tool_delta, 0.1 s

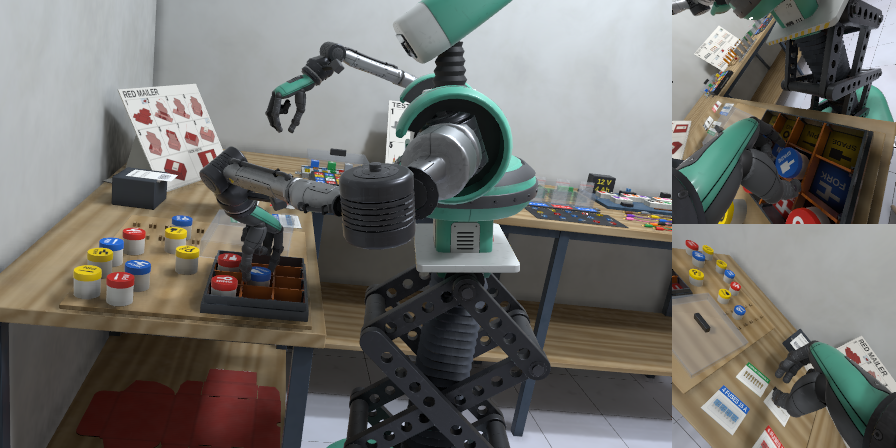R -97 254 1674, -1 100 0, -94 -1 -33, 16, tips 15 31 124, 24 62 125, 6 62 125, -10 40 66, -22 39 59. L -84 437 1137, -1 100 1, -55 0 -84, 36, tips 15 -11 124, 15 -82 126, 6 -44 67, -10 -41 59, -22 -41 52. Camera 1298, 4 28 96, 99 -13 0

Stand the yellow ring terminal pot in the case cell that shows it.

R500500500500500500501t500501500i500499500m500499500r500500500l500500500 L500500498500500500501t500500500i500499500m500500506r500501505l501502506
